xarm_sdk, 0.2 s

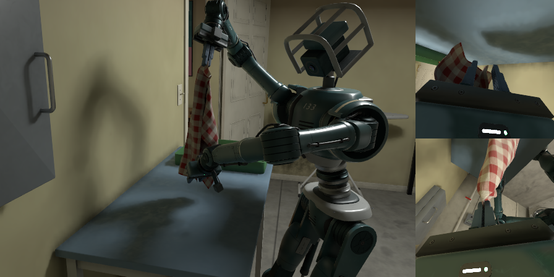R 439 -67 513, 23 46 -86, -90 -23 -37, 3. L 472 -68 106, 18 -74 -64, 97 22 1, 33. Base. Camera 658 1111 561, -19 -95 -25, -98 19 2
right.set_servo_cartesian([438.8, -67.3, 512.7, -156.7, 21.5, -66.9])
right.set_gripper_position(20)
left.set_servo_cartesian([472.3, -68.2, 105.5, 179.3, 49.9, 102.4])
left.set_gripper_position(253)
base.move(0.0, 0.0, 0.0)

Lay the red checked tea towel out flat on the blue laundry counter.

right.set_servo_cartesian([438.6, -67.2, 512.7, -156.7, 21.5, -66.9])
right.set_gripper_position(31)
left.set_servo_cartesian([473.1, -67.8, 105.5, 179.3, 50.1, 102.3])
left.set_gripper_position(0)
base.move(0.0, -0.1, 0.0)
